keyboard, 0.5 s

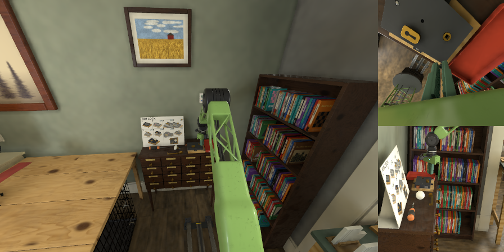R 122 676 1003, 0 100 0, 59 0 81, 8. Camera 744, 0 43 90, 100 0 0

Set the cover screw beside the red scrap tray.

> d21 f8 s11 q1 x8
